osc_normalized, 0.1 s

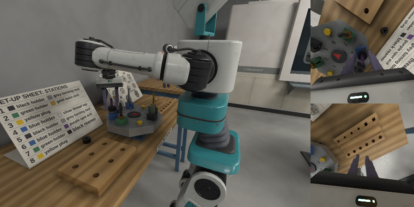R 361 -361 193, 0 0 -100, -58 -81 0, 24. L 507 72 148, 0 0 -100, 75 66 -1, 47. Base. Camera -45 691 472, 40 -85 -35, -90 -43 2

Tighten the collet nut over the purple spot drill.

[0.000, 0.000, 0.000, 0.000, 0.000, 0.000, 0.63, 0.000, 0.000, 0.000, 0.000, 0.000, 0.187, 0.89, 0.000, 0.000, 0.000]
